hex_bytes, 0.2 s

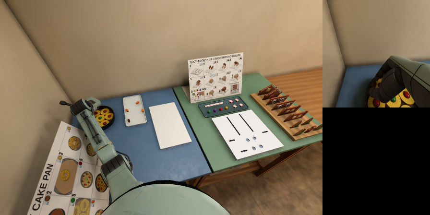R -463 700 600, -45 88 12, 26 0 97, 12, tips 19 33 148, 21 77 150, 8 53 86, -13 48 76. Base. Camera 766, 0 74 67, 100 0 0

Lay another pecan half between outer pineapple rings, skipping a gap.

7E77FF8447ED803806EA8800800800800800800800800800800800800800800800
